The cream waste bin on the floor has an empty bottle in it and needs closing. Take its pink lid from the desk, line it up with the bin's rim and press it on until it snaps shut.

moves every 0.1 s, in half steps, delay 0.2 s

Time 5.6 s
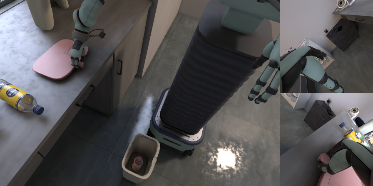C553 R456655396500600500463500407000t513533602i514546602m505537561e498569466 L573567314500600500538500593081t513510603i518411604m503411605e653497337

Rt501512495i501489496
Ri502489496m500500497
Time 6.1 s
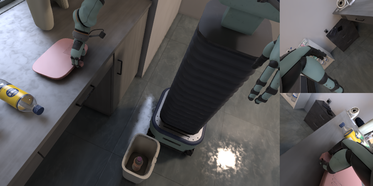C553 R456655396500600500463500407000t513534602i514546603m505537558e498569466 L573567314500600500538500593081t513510603i518411604m503411605e653497337

R507454499503500510500
R510442499509500516500m500500498
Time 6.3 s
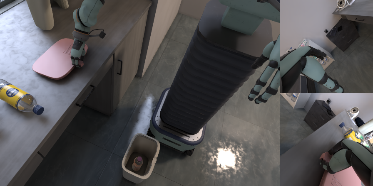C553 R455653396499600500462500407000t513534602i514545603m505537556e497565466 L573567314500600500538500593081t513510603i518411604m503411605e653497337

R514432498511500522500t502513495i502488495m500500498
R515426495511500528500t502513495
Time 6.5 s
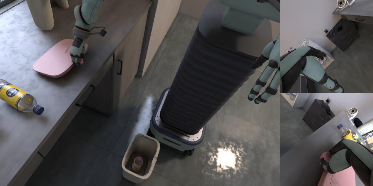C553 R456648396494600503463500407000t513535601i514544602m505537555e495558467 L573567314500600500538500593081t513510603i518411604m503411605e653497337

R513424497510500531500m500501498
R510428497512500529500t502513495i502489495
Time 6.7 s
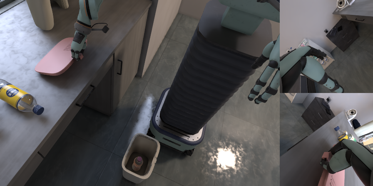C553 R456643395487599506463501407000t513535601i514543602m505537554e495555468 L573567314500600500538500593081t513510603i518411604m503411605e653497337

R509438498509500526500t502513495i502488495
R509450498507500520500
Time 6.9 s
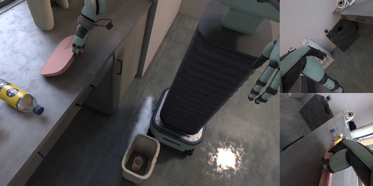C553 R457633395473596511463500407000t514536601i514543602m505538553e496551472 L573567314500600500538500593081t513510603i518411604m503411605e653497337

R506466498506500513500t502514494i502487494
hold
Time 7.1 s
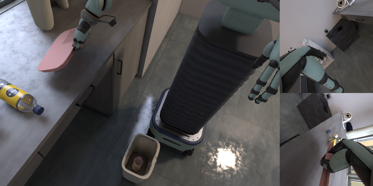C553 R458627395464592514463499407000t514536602i514543603m506538552e496548473 L573567314500600500538500593081t513510603i518411604m503411605e653497337

hold
Rt501514494i499486493
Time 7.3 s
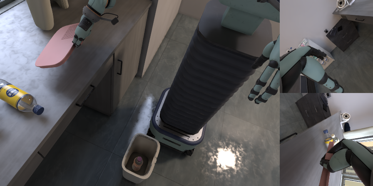C553 R458624394461591516463500407000t514536602i517543603m505538552e496547473 L573567314500600500538500593081t513510603i518411604m503411605e653497337

hold
hold
